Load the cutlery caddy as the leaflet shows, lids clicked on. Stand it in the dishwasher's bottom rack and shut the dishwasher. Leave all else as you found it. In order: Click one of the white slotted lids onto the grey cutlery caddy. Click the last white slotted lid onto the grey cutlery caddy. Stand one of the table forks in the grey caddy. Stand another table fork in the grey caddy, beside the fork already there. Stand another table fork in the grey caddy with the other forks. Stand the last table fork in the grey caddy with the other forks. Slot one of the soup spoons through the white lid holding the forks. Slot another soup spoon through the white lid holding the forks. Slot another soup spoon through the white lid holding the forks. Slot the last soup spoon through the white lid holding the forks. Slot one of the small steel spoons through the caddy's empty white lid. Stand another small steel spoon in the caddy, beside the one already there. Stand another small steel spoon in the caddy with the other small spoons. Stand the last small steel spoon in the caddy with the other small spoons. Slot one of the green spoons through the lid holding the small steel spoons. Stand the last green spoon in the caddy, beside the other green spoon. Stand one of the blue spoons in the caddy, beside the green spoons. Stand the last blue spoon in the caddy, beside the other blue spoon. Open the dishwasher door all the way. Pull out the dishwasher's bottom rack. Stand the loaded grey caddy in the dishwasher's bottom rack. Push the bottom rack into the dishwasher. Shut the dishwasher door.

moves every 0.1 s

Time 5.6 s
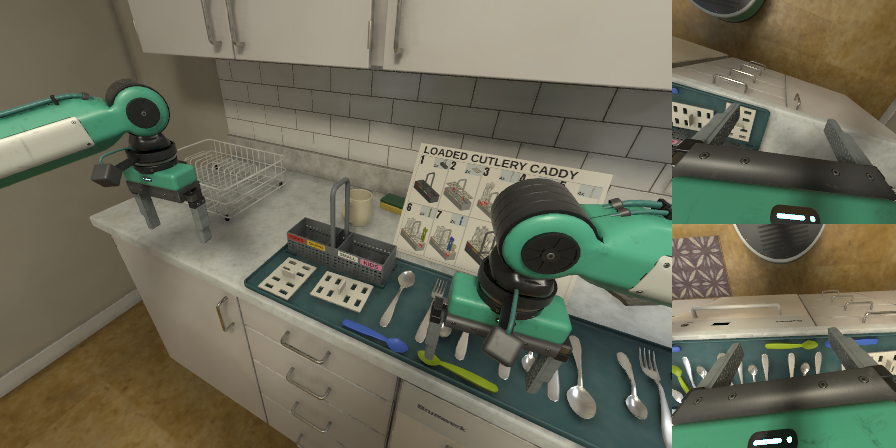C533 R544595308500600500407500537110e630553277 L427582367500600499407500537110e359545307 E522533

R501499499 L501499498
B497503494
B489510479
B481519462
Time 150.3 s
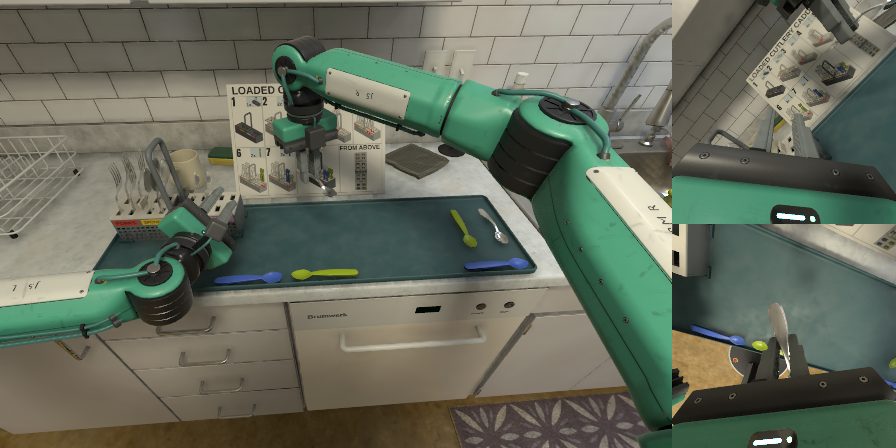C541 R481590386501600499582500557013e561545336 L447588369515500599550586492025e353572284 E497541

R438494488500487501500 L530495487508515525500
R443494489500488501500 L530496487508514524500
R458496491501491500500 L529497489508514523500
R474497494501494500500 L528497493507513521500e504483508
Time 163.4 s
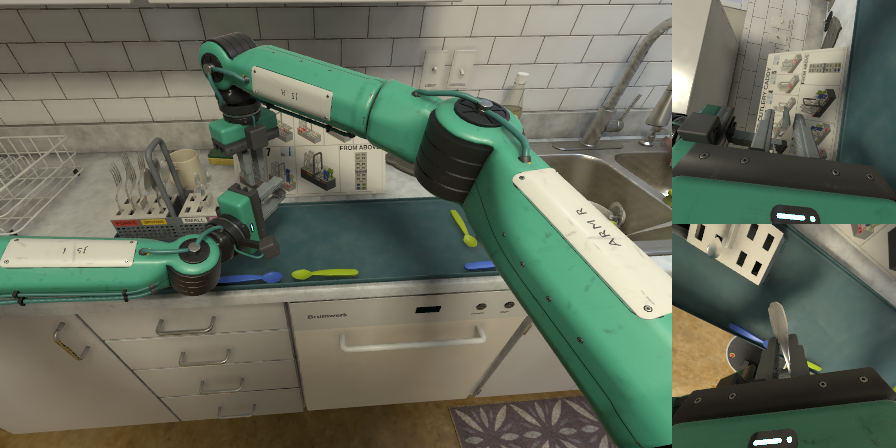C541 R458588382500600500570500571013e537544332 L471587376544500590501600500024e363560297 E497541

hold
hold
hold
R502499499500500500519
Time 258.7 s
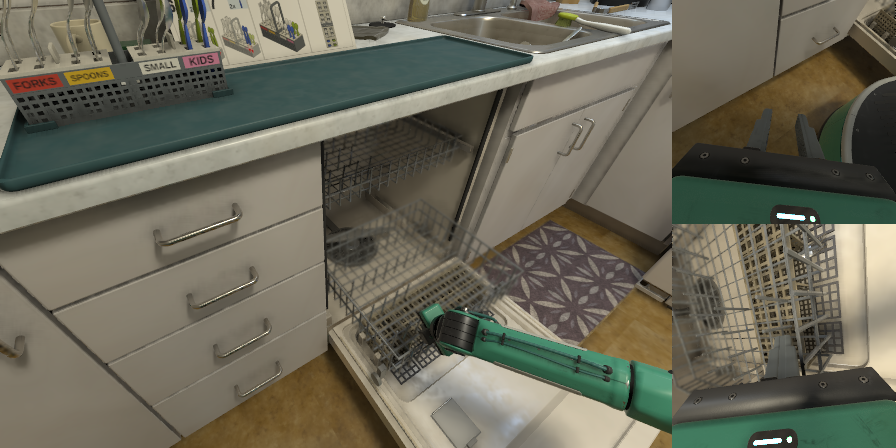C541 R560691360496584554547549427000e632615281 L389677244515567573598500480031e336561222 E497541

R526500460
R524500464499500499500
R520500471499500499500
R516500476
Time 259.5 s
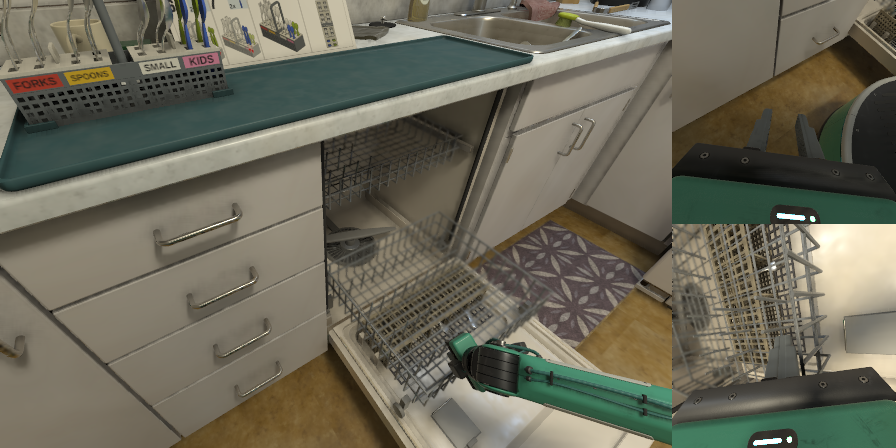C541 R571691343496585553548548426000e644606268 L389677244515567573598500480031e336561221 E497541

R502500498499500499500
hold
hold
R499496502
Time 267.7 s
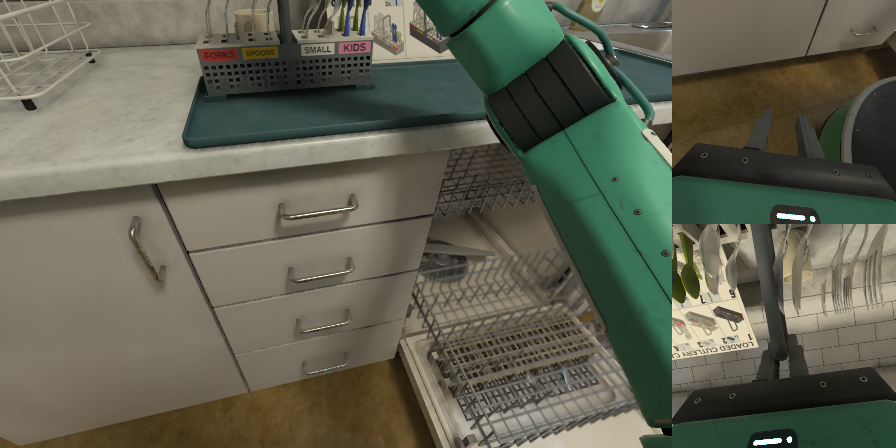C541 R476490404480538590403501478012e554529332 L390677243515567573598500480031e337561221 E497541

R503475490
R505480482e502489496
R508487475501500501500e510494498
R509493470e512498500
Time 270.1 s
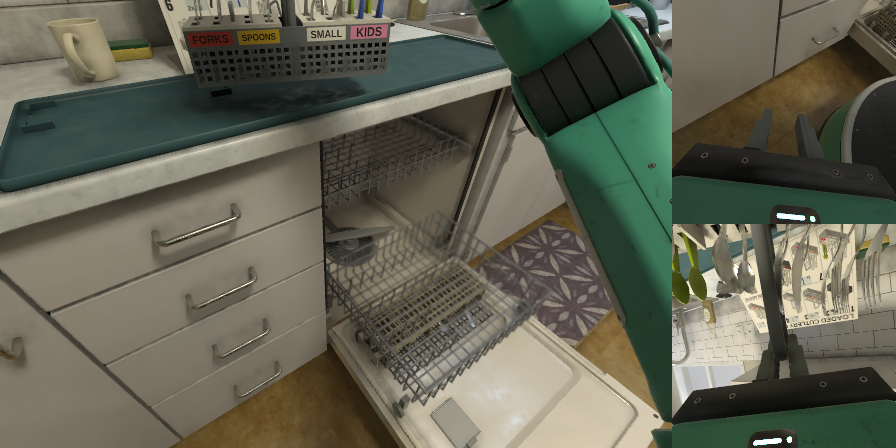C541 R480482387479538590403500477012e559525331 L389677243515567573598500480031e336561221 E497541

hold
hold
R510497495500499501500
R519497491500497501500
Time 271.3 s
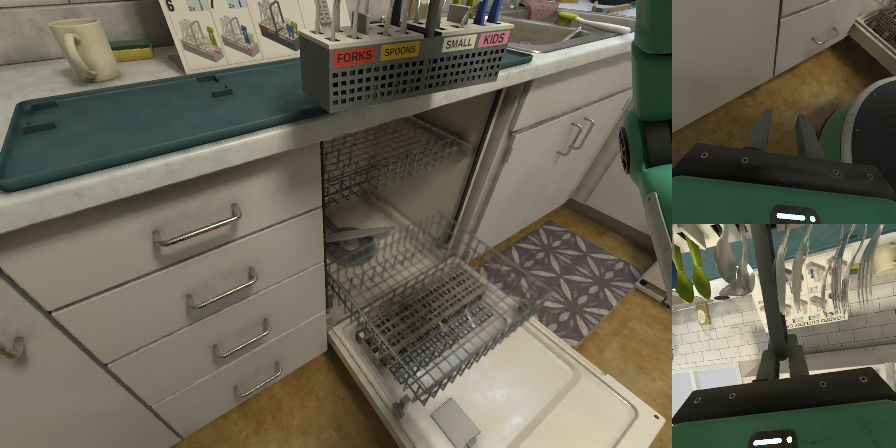C541 R523483372458538582411500454012e597540329 L389677243515567573598500480031e336561221 E497541

R551514489501494501500
R548519493500495500500
R545526497500496500500
R542531501500496501500
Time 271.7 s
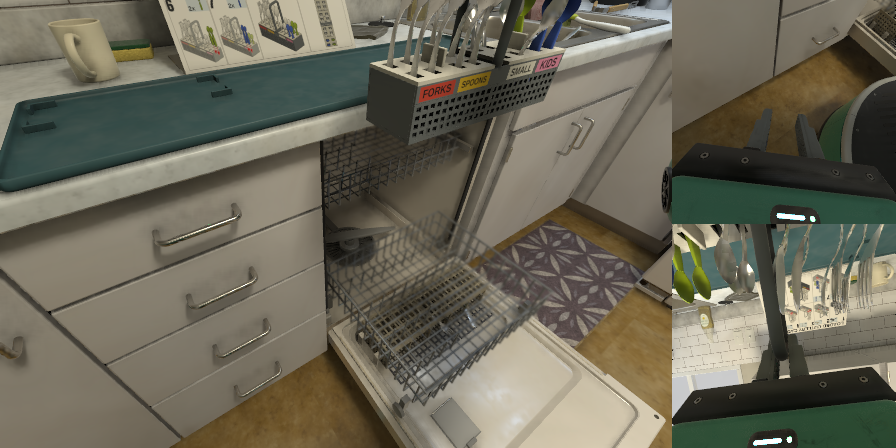C541 R543492369451538579415500447012e613553323 L389677244515567573598500480031e336561221 E497541

R539538506
R537542509500499500500
R534546511
R533548512
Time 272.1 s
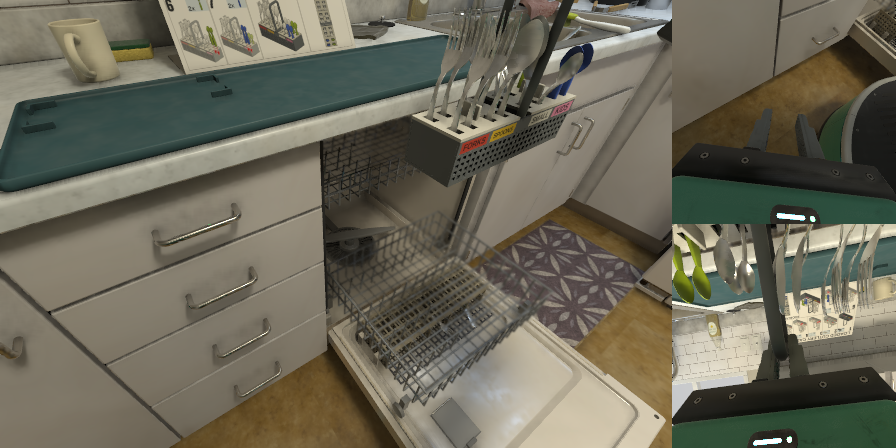C541 R559510373449536578417501445012e626572312 L389677243515567573598500480031e336561221 E497541

R532550513
R532550514
R532550514
R532549513
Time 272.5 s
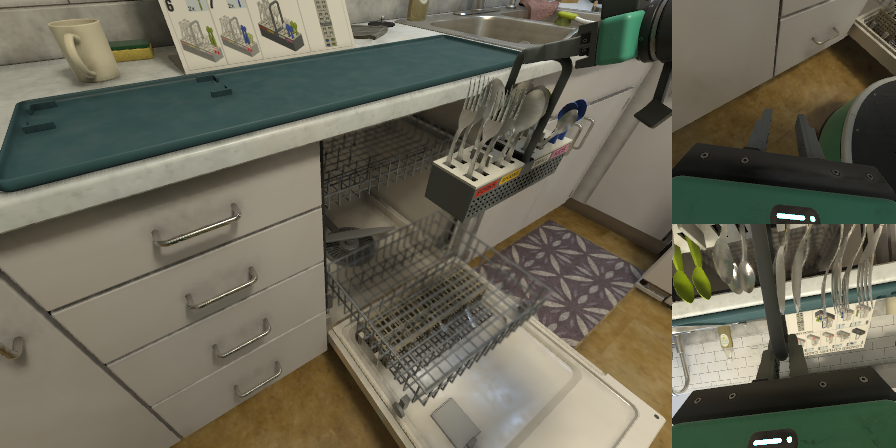C541 R572533380449536578417501445012e635589298 L389677243515567573598500480031e336561221 E497541

R532549513
R532550514
R532551514
R531550513
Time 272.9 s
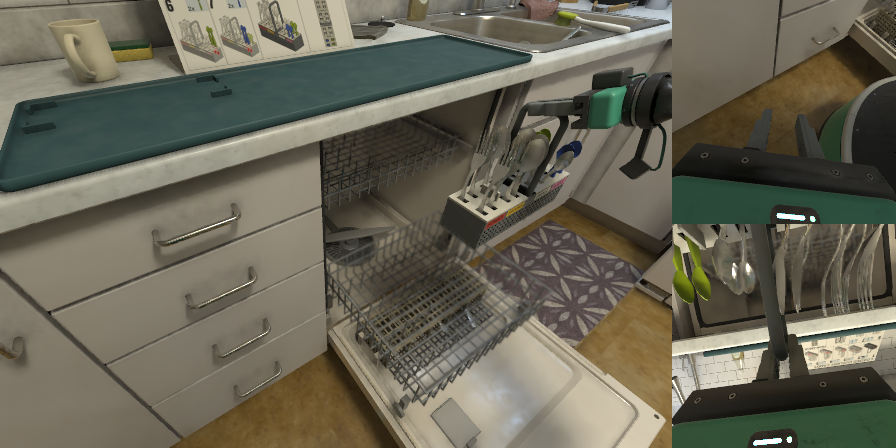C541 R585555386449537578417501445012e639601284 L389677244515567573598500480031e336561221 E497541

R529550512
R525550510e496524481
R519551508
R513553506
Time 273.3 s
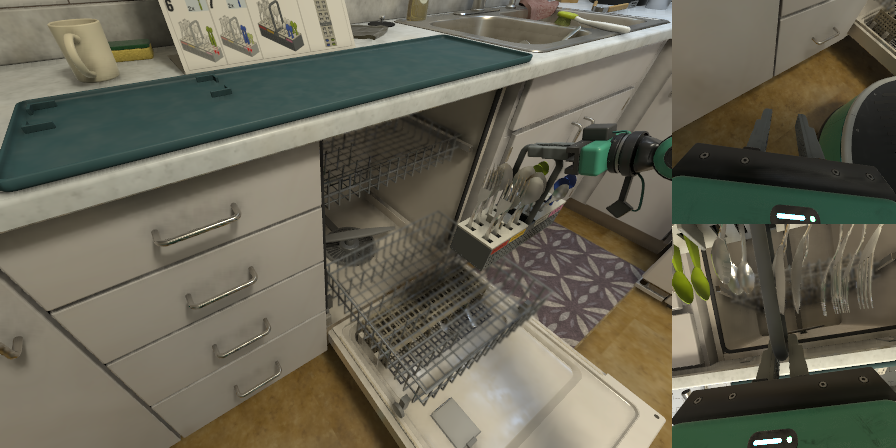C541 R596578391449537577417500445012e638611274 L389677244515567573598500480031e336561221 E497541

R509552504
R506550502
R504546501
R502543500
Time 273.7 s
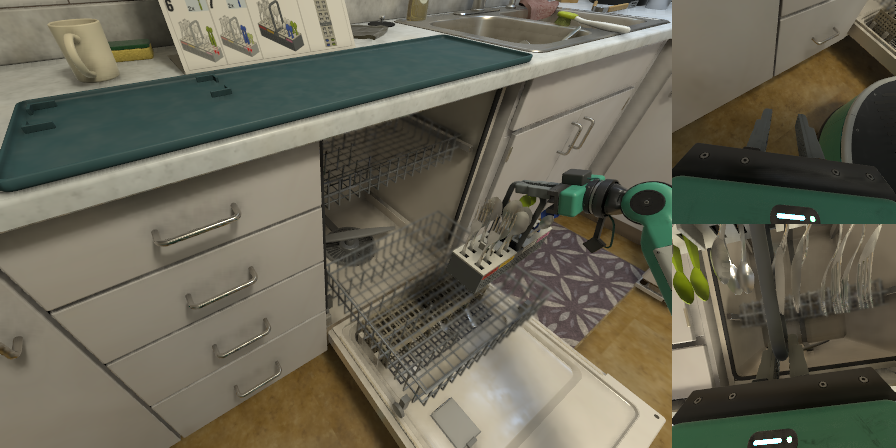C541 R599601393449537578417500445012e634621267 L389677244515567573598500480031e336561221 E497541

R500540499
R500539498
R500537498
R500534499
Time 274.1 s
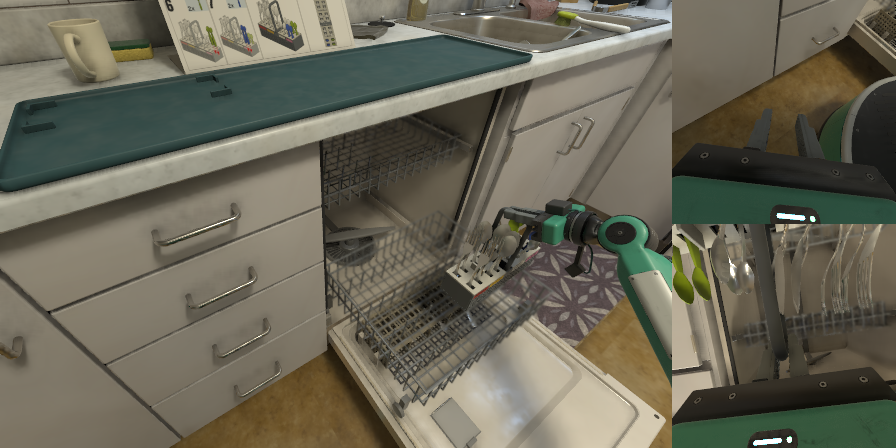C541 R599619393449537578417501445012e630627263 L389677244515567573598500480031e336561221 E497541

R500525499
R500515498
R500505498
hold
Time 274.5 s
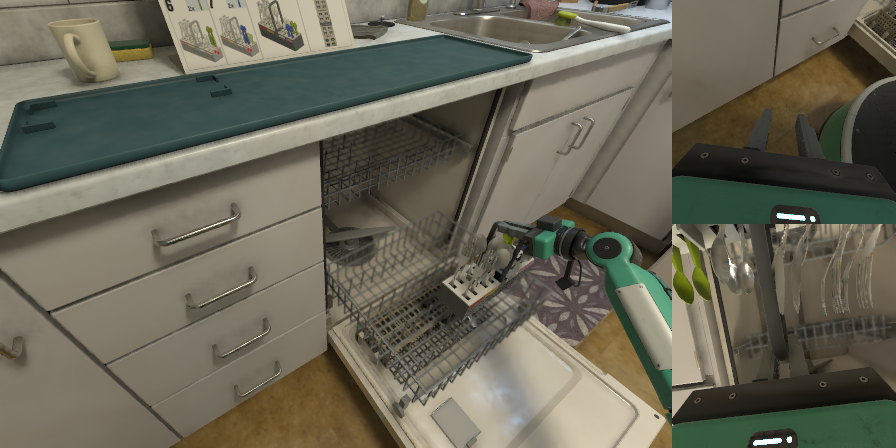C541 R599627393449537577417500445012e628630261 L389677244515567573598500480031e336561221 E497541

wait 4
R500496499
hold
R500496499
hold
hold
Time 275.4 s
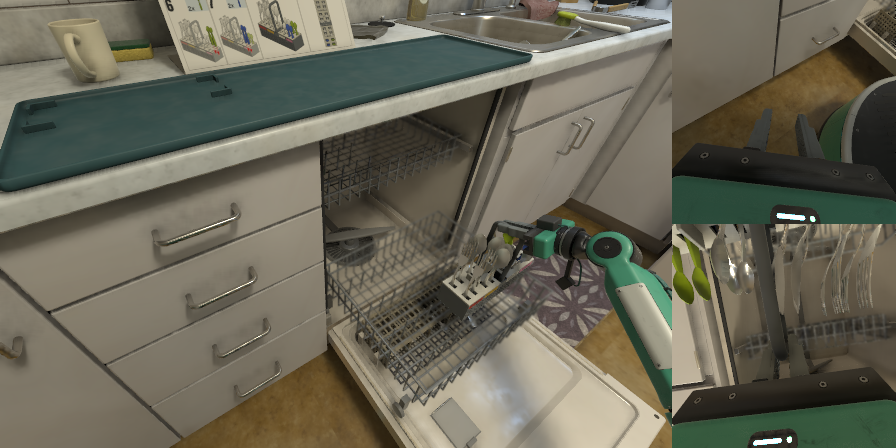C541 R599627393449537577417500445012e628630261 L389677244515567573598500480031e336561221 E497541

R500501498
R500506498500500501500
R500512499
R500517499499501501500
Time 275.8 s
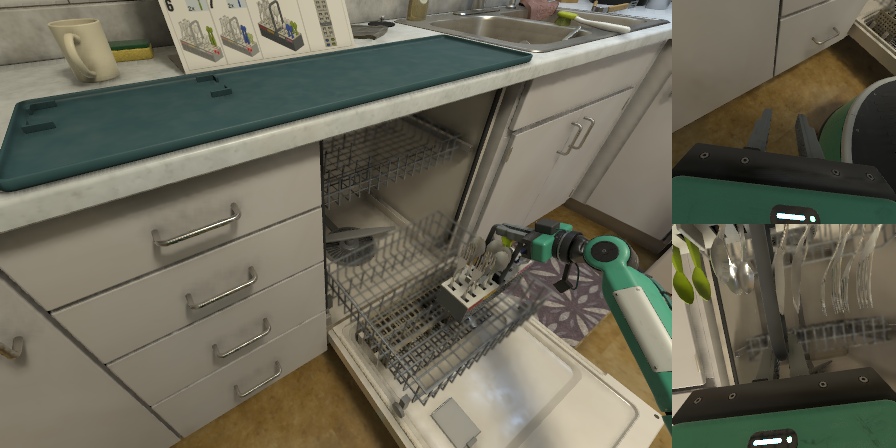C541 R599631393448537577417500445012e627631260 L389677244515567573598500480031e336561221 E497541

R500522499
R500524499
R500525499
R500525498
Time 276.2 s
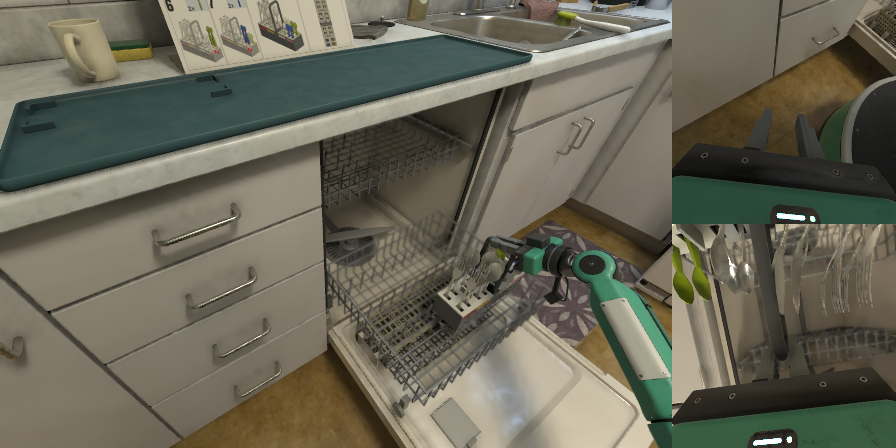C541 R599642393449537577416499445012e623635259 L389677244515567573598500480031e336561221 E497541

R500524498
R500520499
R500515499
R500511499
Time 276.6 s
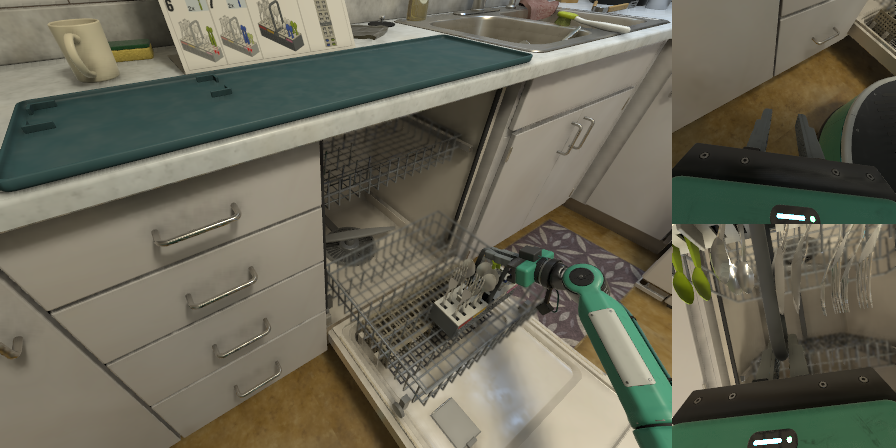C541 R599652393449537577416499445012e620638258 L389677244515567573598500480031e336561221 E497541

R500507499
R500504499
hold
hold
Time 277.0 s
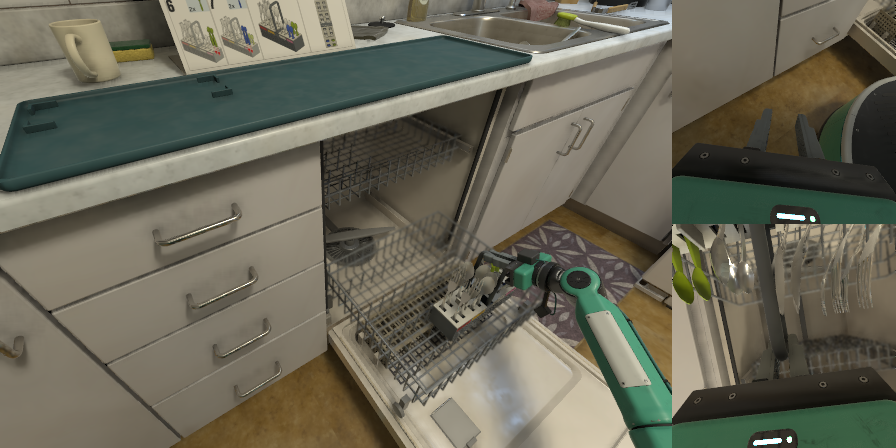C541 R599654393449538577416499445012e619638259 L389677244515567573598500480031e336561222 E497541

R500504499500499500528
hold
hold
hold
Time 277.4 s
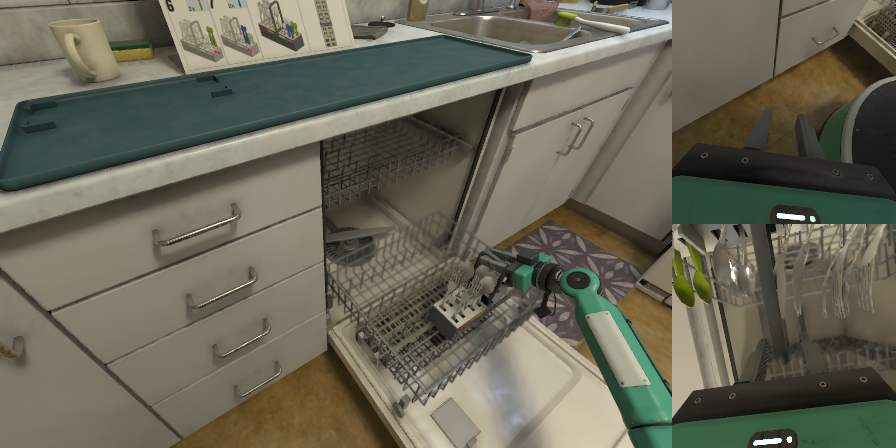C541 R599655393449538577417499445040e619639259 L389677244515567573598500480031e336561221 E497541

R501499498
R505496492
R510491484
R517487474
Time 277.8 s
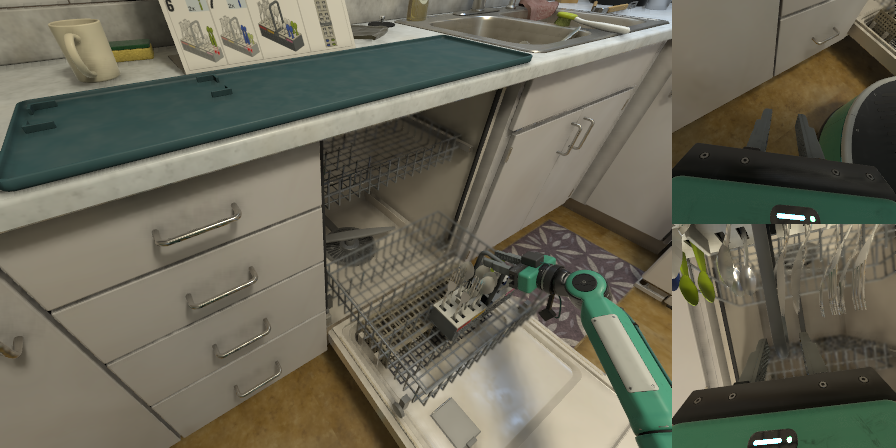C541 R601653390448538577417499445040e621638256 L389677244515567573598500480031e336561221 E497541

R521485466500500499497
R518489462502499496500
R512496461503498490488
R504508459504497483500
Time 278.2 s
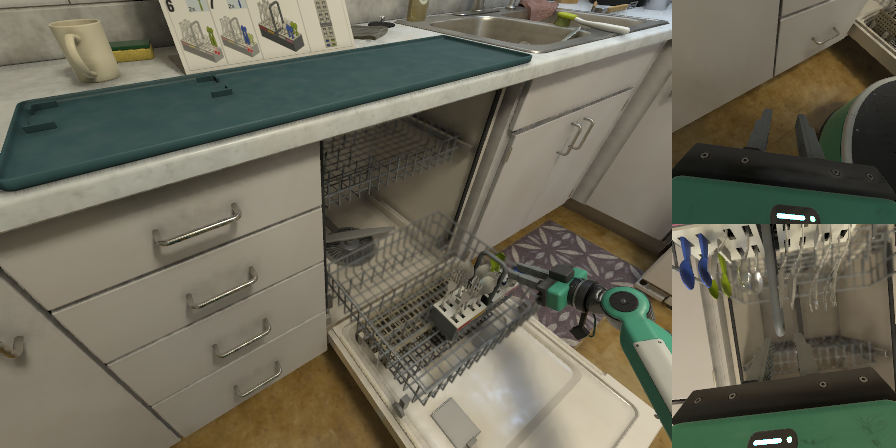C541 R609649375451540577417506444026e627635240 L389677244515567573598500480031e336561222 E497541

R497516456506495477490
R493522455507495474500
R493523454508495472492
R492522456507495472500
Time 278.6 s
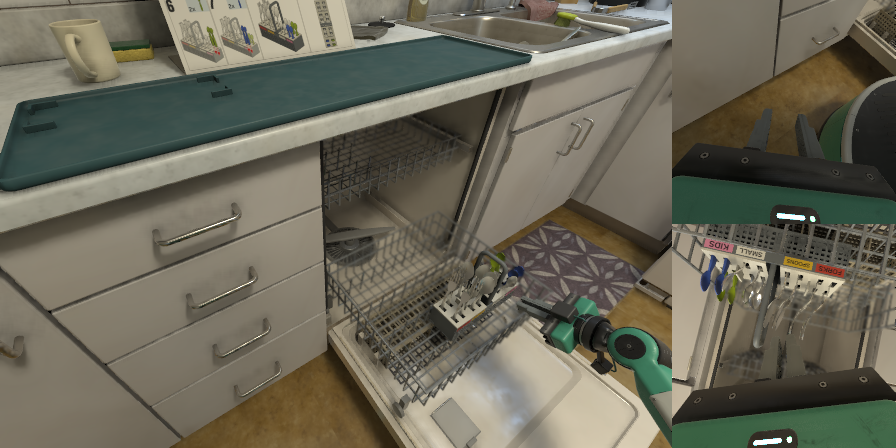C541 R607658356462549579430541441006e628632220 L389677244515567573598500480031e336561222 E497541

R491522457507495473493e488495455
R488523462506496478500e480502459
R484526467505498483500
R479528474503501488500
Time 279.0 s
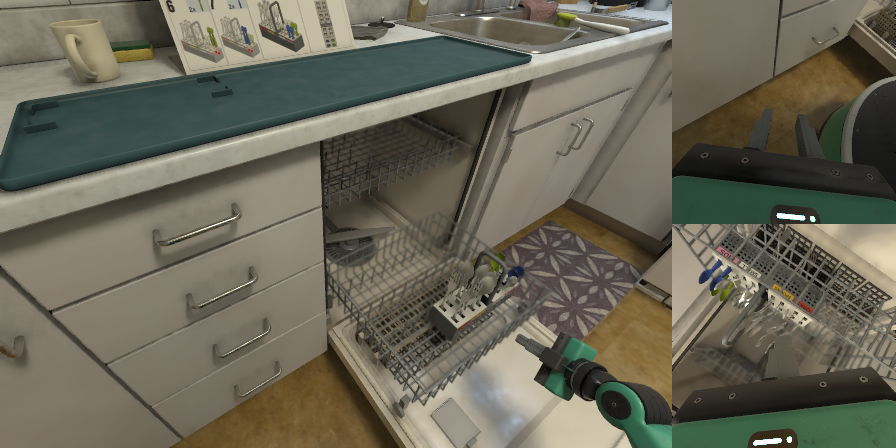C541 R602668339475552581452566443000e620632202 L389677244515567573598500480031e336561222 E497541

R475530480502503493500
R472531484502503497500
R472530487501504498500
R474525493501503498500e454519492
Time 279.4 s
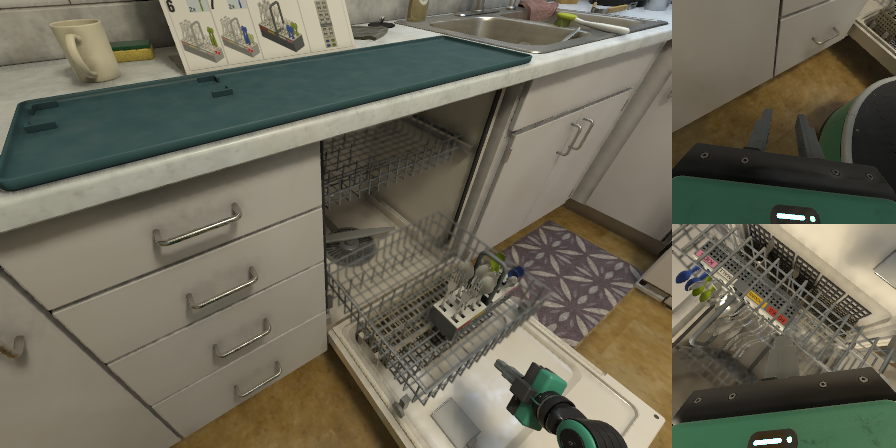C541 R590681332483552584455572447000e602640194 L389677244515567573598500480031e336561222 E497541

R476518502501502499500e461517501
R480510512e472516511
R483504520e478517518
R482501526e479518525
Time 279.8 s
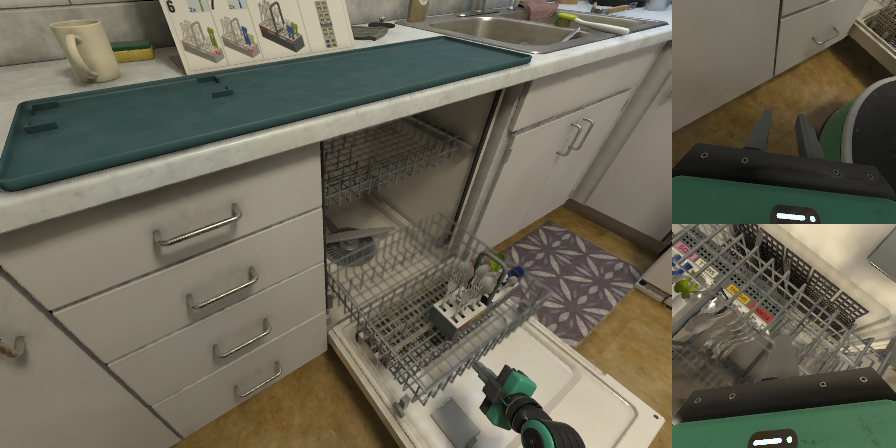C541 R581686336485551585455573448000e589647198 L389677244515567573598500480031e336561222 E497541

R480500531e477518530
R476500536e474519536
R474500540499500500500e472519539
R472500542
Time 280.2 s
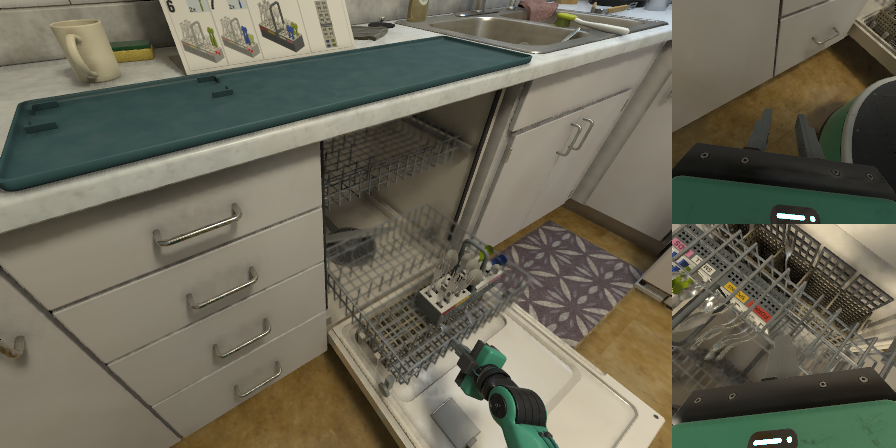C541 R572686351485552584455572448000e578655212 L389677244515567573598500480031e336561222 E497541

R472499543
R472499542500500500500
R472499542e471506543
R472499542e471504543
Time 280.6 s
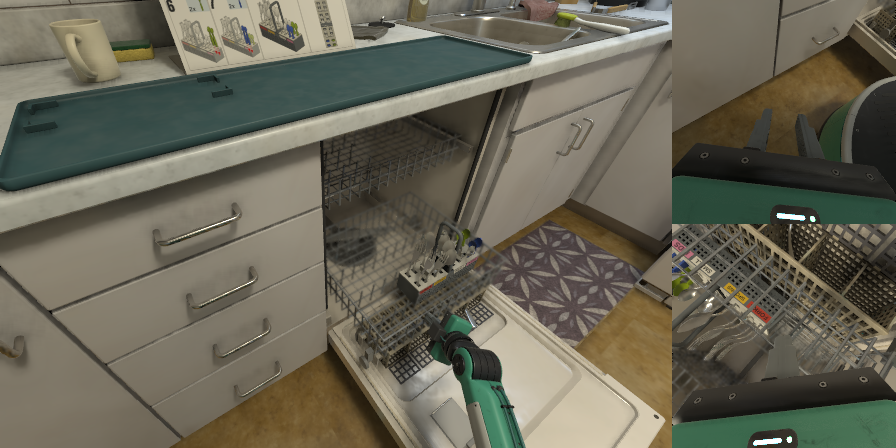C541 R560686369486552584455572447000e566660231 L389677244515567573598500480031e336561222 E497541

R472499542500500500500
R472499542
R472499542
R472499542500499500500
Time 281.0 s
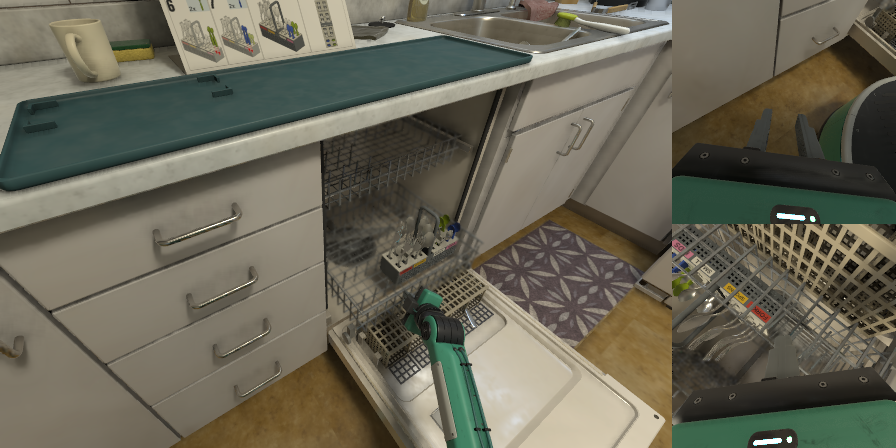C541 R548686388486553584455572447000e555659249 L389677244515567573598500480031e336561221 E497541

R472499542499499500500e477490543
R472499541
R472499542
R474499540500500499500
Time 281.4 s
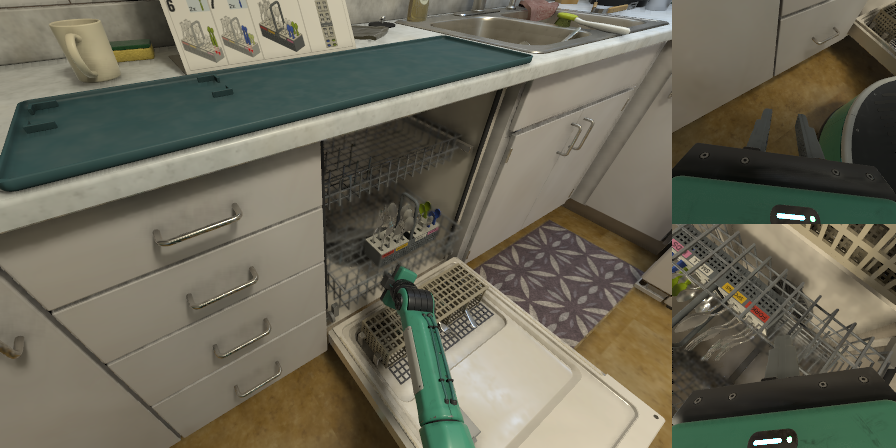C541 R536687406486554583455572446000e547654268 L389677244515567573598500480031e337561221 E497541

R475498538
R479498531
R483499524
R487499519
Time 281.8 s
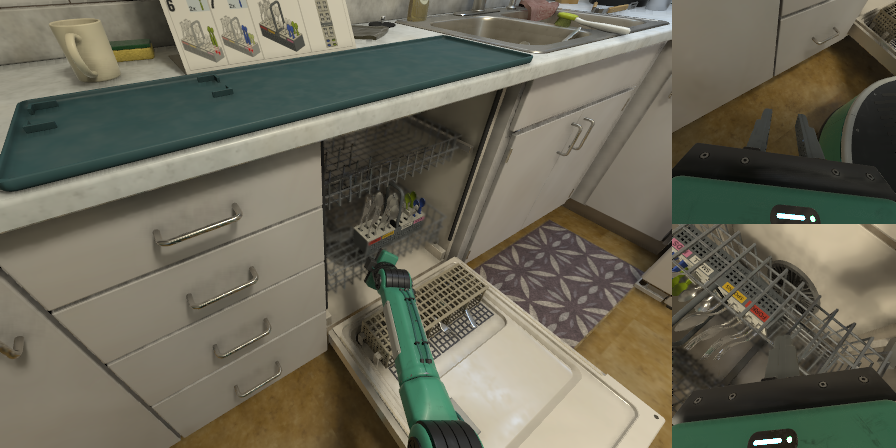C541 R526687420486554583456572446000e541647282 L390677244515567573598500480031e337561221 E497541

R490499516
R493499512
R495499508
R497498504
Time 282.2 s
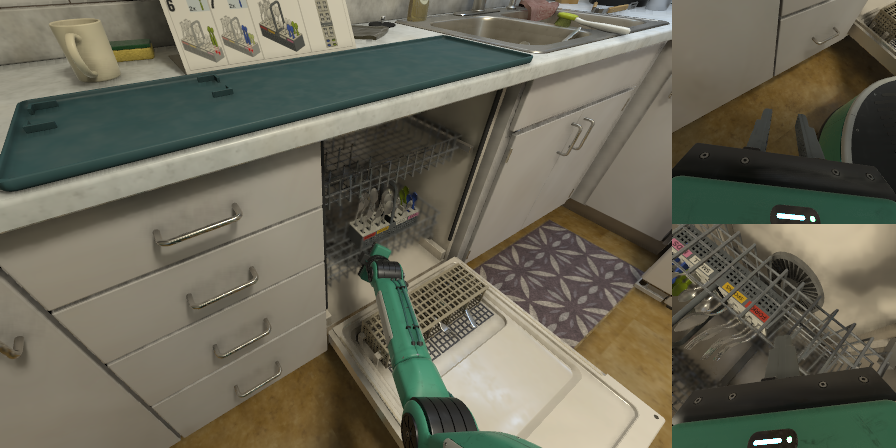C541 R523687425486554583456572446000e539643288 L390677244515567573598500480031e337561221 E497541

hold
hold
R509499487500500499500
R519498472500500497500
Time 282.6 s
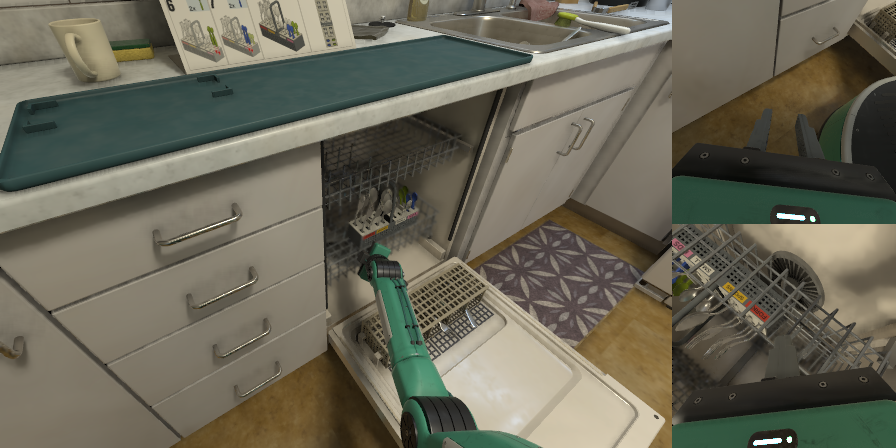C541 R524686424487554583457572446000e540644287 L390677244515567573598500480031e337561221 E497541

R531500454499500494500e521528453
R538498444500499493500e527529443
R542499437500499492500
R542498437500499492500
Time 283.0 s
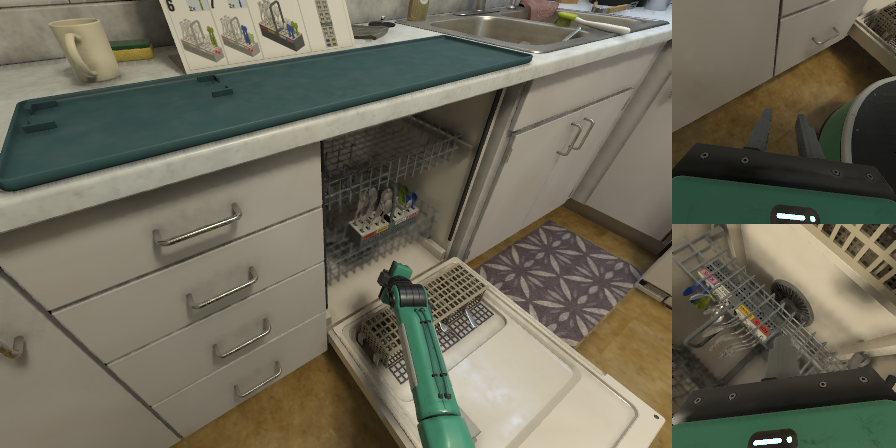C541 R538686402491556583464576445000e549656264 L389677244515567573598500480031e336561221 E497541

R542499437500499492500
R543499436500500492500e528509437
R542500437500500492500e526504438
R543501437500500492500e529499437
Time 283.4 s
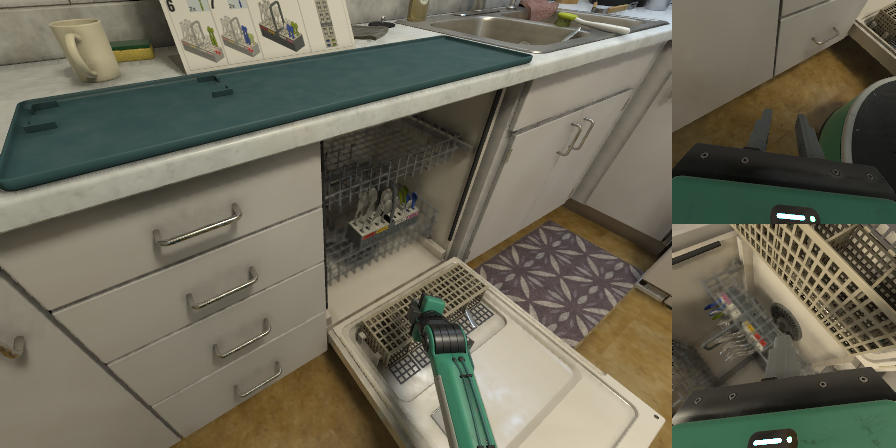C541 R556685375497556582474579445000e561660237 L389677244515567573598500480031e337561222 E497541

R543503438500500494500e530493437
R542506438500500495500
R542509438501501496500
R541512438501502497500
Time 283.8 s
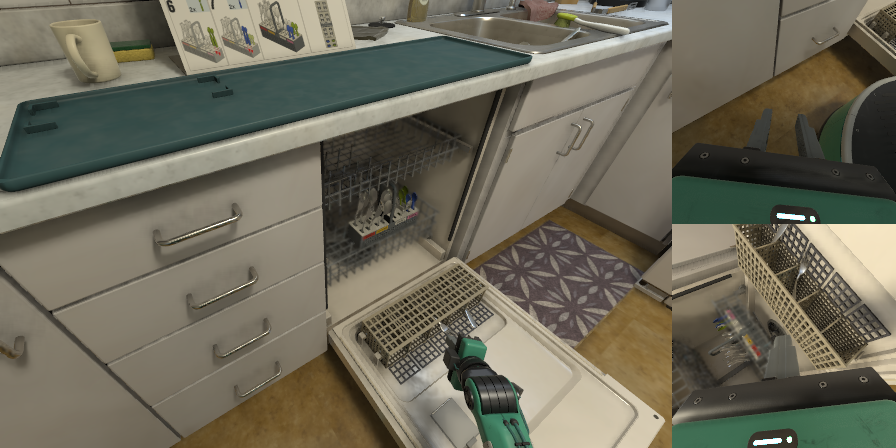C541 R573688348502556583480581445000e574655210 L389677244515567573598500480031e336561222 E497541

R541515439502502498500
R541516439502502498500e520470444
R541517439501502498500e518468448
R541517440501502499500
